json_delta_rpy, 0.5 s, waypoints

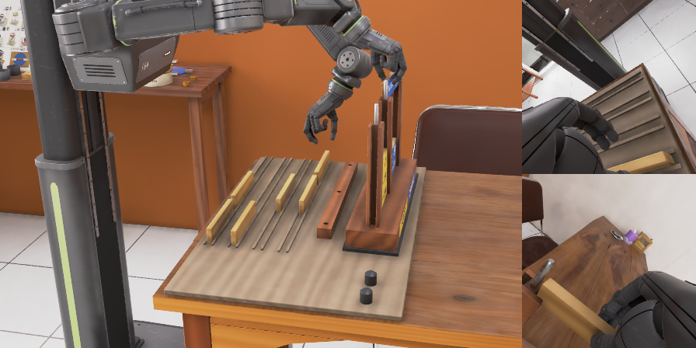R 629 103 1054, 16 1 -99, 99 -2 16, 6, tips 14 28 105, 19 47 105, 6 47 105, -9 36 47, -18 35 43. L 450 236 862, 12 0 -99, 92 37 11, 30, tips 12 -18 105, 20 -61 105, 5 -61 105, -8 -34 55, -18 -33 50. Base. Camera 828 -1475 1479, -28 88 -38, 96 29 -3

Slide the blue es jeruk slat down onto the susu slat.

{"right": {"position": {"x": 6.8, "y": -0.1, "z": -76.9}, "rotation": {"roll": -0.1, "pitch": 10.1, "yaw": 0.0}, "grip": 0.00, "thumb": {"thumb_x": 2.5, "thumb_y": 17.2, "thumb_z": -6.1}, "index": {"index_x": -1.2, "index_y": -9.6, "index_z": -3.8}, "middle": {"middle_x": -1.4, "middle_y": -6.4, "middle_z": -3.1}, "ring": {"ring_x": -0.2, "ring_y": 0.3, "ring_z": -0.1}, "little": {"little_x": 0.3, "little_y": 0.0, "little_z": 0.0}}, "left": {"position": {"x": 0.6, "y": 0.9, "z": 0.0}, "rotation": {"roll": 0.0, "pitch": -0.1, "yaw": 0.5}, "thumb": {"thumb_x": 0.0, "thumb_y": 0.4, "thumb_z": 0.0}, "index": {"index_x": 0.0, "index_y": -0.1, "index_z": 0.0}, "middle": {"middle_x": 0.0, "middle_y": -0.1, "middle_z": 0.0}, "ring": {"ring_x": 0.0, "ring_y": 0.0, "ring_z": 0.1}, "little": {"little_x": 0.4, "little_y": -0.1, "little_z": -0.9}}, "base": {"forward": -0.2, "left": 0.2, "turn_left": 0.0}}
